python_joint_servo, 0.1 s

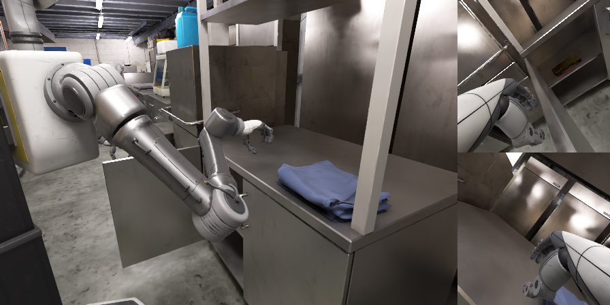R joints 13 43 -24 126 -9 -76 59, 619 -345 982, 48 -14 -87, 83 -23 50, 49, tips 13 18 134, 24 83 135, 6 83 135, -12 84 131. L joints -8 57 -10 114 55 -43 -3, 514 443 793, 13 -6 -99, -90 41 -14, 48, tips 13 -19 134, 25 -83 135, 6 -83 135, -11 -84 131. Torso joints 740. Base. Camera -221 -809 1280, 77 56 -32, 58 -81 -2
right.servo_j([0.225, 0.754, -0.416, 2.206, -0.164, -1.322, 1.037])
right.gripper.move(0.049)
right.move_thumb(0.013, 0.018, 0.134)
right.move_index(0.024, 0.083, 0.135)
right.move_middle(0.006, 0.083, 0.135)
right.move_ring(-0.012, 0.084, 0.131)
left.servo_j([-0.140, 0.996, -0.176, 1.986, 0.955, -0.744, -0.048])
left.gripper.move(0.048)
left.move_thumb(0.013, -0.019, 0.134)
left.move_index(0.025, -0.083, 0.135)
left.move_middle(0.006, -0.083, 0.135)
left.move_ring(-0.011, -0.084, 0.131)
torso.move(0.740)
base.move(0.000, 0.000, 0.000)

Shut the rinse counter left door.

right.move_middle(0.006, 0.084, 0.135)
right.move_ring(-0.012, 0.083, 0.131)
left.servo_j([-0.143, 0.971, -0.185, 2.017, 0.900, -0.764, -0.011])
left.move_thumb(0.013, -0.018, 0.134)
left.move_index(0.025, -0.083, 0.136)
